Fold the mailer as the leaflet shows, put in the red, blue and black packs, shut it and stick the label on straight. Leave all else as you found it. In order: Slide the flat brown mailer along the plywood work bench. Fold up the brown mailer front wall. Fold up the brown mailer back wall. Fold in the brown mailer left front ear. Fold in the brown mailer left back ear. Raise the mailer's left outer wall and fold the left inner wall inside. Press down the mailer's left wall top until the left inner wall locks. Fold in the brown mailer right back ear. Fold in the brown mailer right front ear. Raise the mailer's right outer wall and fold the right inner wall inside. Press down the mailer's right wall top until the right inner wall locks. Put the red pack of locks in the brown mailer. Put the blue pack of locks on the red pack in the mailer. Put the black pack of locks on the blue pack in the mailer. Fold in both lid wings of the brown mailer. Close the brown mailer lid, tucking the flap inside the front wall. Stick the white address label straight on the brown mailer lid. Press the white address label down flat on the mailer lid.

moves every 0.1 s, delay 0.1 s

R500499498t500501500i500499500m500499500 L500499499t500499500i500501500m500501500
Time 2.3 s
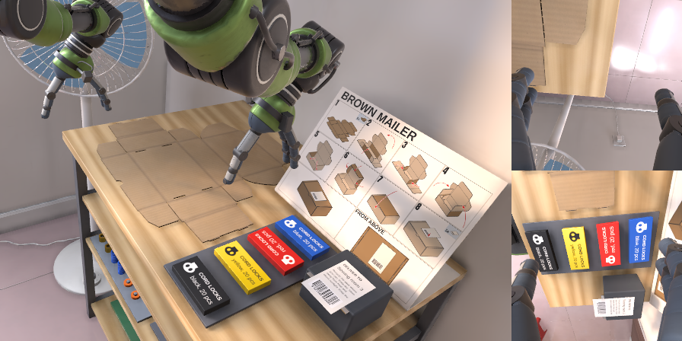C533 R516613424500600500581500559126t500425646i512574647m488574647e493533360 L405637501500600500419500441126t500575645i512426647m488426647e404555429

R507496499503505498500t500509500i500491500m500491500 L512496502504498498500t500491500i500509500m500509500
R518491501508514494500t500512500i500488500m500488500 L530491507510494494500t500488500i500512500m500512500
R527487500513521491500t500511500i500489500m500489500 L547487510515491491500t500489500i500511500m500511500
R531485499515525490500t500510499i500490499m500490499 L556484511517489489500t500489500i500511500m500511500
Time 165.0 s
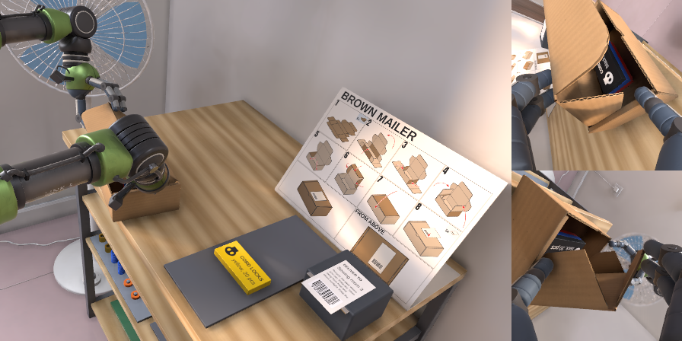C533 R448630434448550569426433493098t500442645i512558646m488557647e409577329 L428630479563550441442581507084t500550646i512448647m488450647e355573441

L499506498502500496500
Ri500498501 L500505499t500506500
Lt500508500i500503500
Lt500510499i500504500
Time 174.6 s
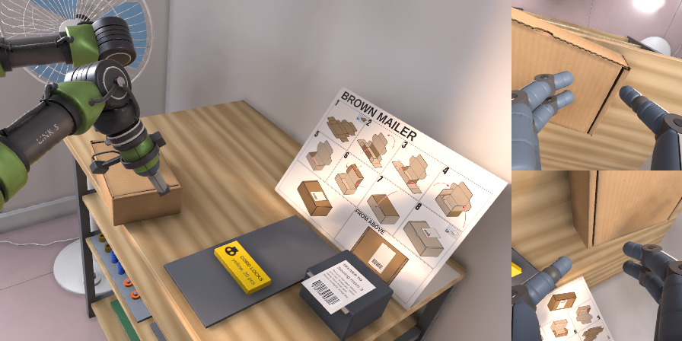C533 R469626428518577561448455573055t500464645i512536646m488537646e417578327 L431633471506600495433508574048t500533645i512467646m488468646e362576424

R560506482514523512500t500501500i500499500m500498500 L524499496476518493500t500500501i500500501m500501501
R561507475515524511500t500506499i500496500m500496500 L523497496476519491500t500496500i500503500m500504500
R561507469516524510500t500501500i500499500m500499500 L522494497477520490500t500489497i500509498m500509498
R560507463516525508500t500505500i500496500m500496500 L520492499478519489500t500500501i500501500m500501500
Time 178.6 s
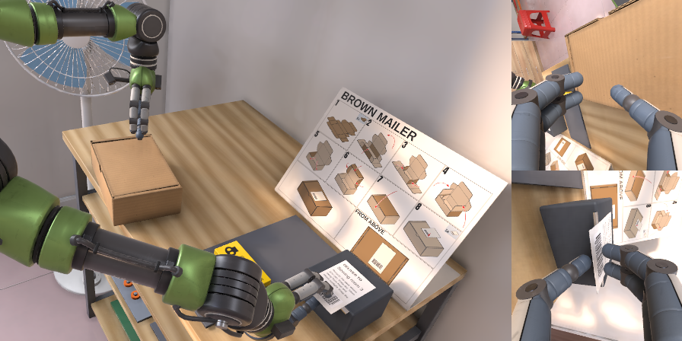C533 R544643376578526557522404515011t500486645i512514646m488514646e423581350 L450628469509569428491572569029t500524645i512477646m488477646e378563444

Rt500504500i500496500m500496500
Rt500504500i500496500m500496500
Rt500504500i500496500m500496500
Rt500504500i500496500m500496500
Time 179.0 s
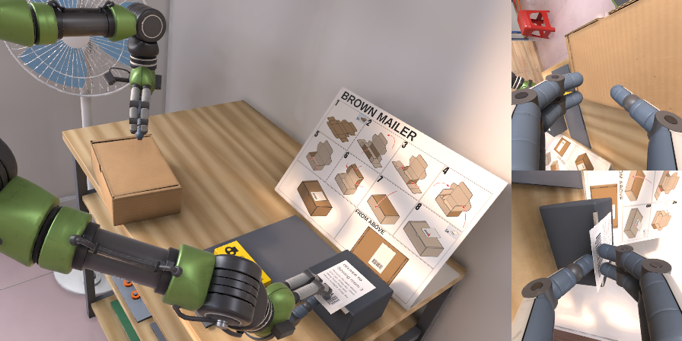C533 R544643376578526557522404515001t500491645i512509646m488510646e423581350 L450628469509569428491572569029t500524645i512477646m488477646e378563444

Rt500499500i500501500m500495500
Rt500504498i500497499m500497499
Rt500510494i500492496m500493496
Rt500515492i500489495m500490495
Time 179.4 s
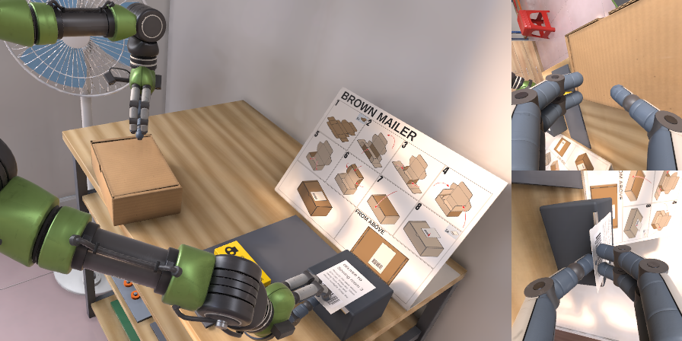C533 R544642376578526557521404515000t500491646i512508647m488507647e423581350 L450628469509569428491572569029t500524645i512477646m488477646e378563444

Rm500490495
Rt500513494
hold
hold
R495499497
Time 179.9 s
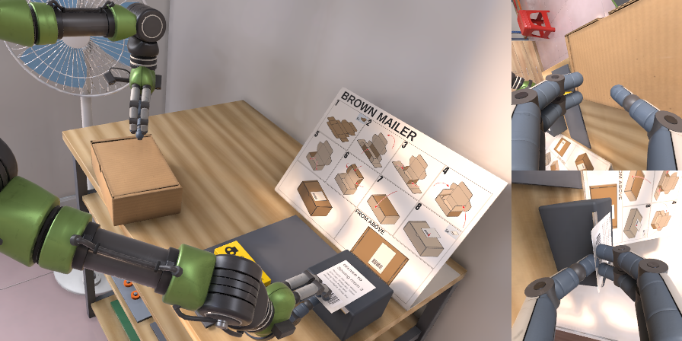C533 R544642376578526557521403515000t500494644i512507646m488507646e423581350 L450628469509569428491572569029t500524645i512477646m488477646e378563444

R492497494t500512494
R485493489
R479488484
R475480482t500510495i500488495m500488495
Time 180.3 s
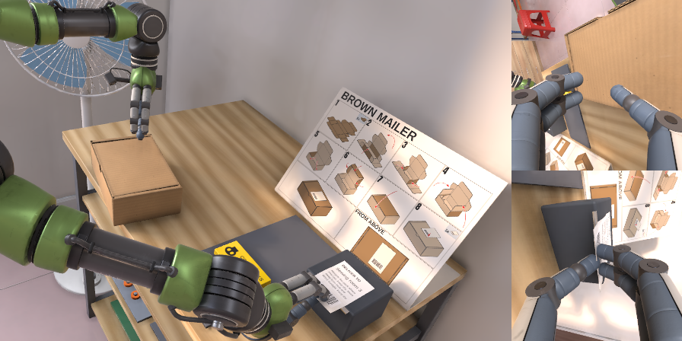C533 R542641374578527557522404515000t500495643i512508646m488508646e421581350 L450628469509569428491572569029t500524645i512477646m488477646e378563444

R477475483500500499500
R482472487
R487472491
R492476495
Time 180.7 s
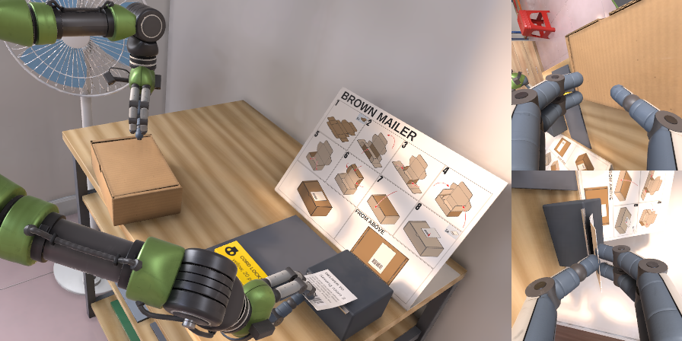C533 R534633369578526556521404515000t500495644i512507646m488507646e412580352 L450627469509569428491572569029t500524645i512477646m488477646e378563444

R494482500
R495490519500498504500
R493497540500497508500
R488502562499496512500
